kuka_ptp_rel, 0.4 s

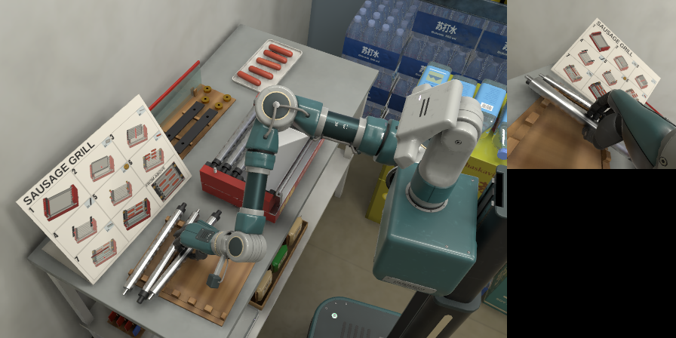R joints 100 1 -124 103 -140 85 -52, 552 92 62, 34 -6 -94, 92 -18 35, 20, tips 16 30 123, 20 65 125, 4 65 124, -13 64 122, -27 64 110. Torso joints 623. Base. Camera 214 621 1196, 18 -58 -79, -95 -30 1

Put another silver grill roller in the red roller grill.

PTP_REL {A1 3.57, A2 5.07, A3 10.42, A4 -1.25, A5 21.92, A6 13.65, A7 4.37}
GRIP(5.0)
